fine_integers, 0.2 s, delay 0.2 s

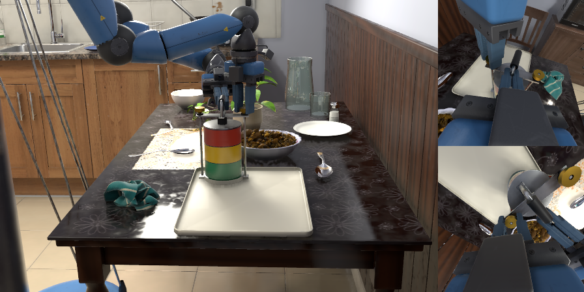R 543 -235 201, -1 0 -100, -55 83 1, 25. L 504 -180 205, -20 -91 -37, -98 21 0, 6. Base. Camera 45 -1526 525, 30 91 -29, 95 -32 -3
54301,-23537,20079,9070,-30004,-107,2537,50392,-18028,20476,12917,-15978,8786,631,0,0,0

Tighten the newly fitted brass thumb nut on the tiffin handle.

54304,-23492,20147,6112,-30749,-115,1561,50374,-17993,20547,12938,-15928,8793,0,12,3,-1
